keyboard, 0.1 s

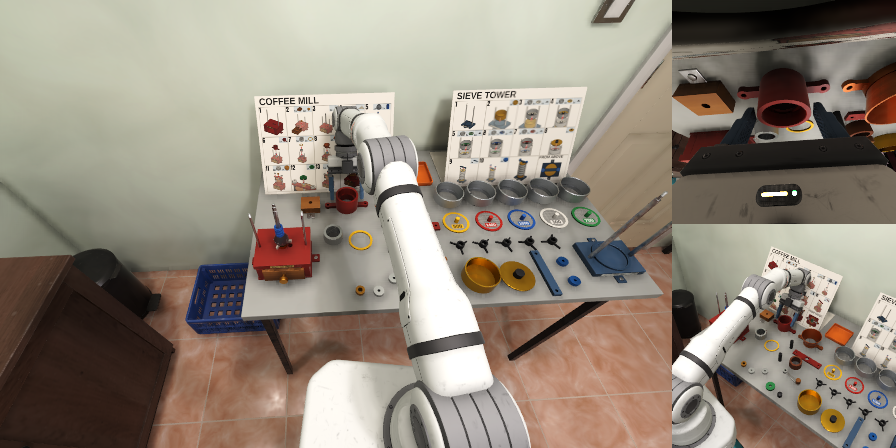R 34 681 669, 2 87 -49, 100 0 5, 80. Base. Camera 731, 0 78 63, 100 0 0

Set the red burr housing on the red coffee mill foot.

-
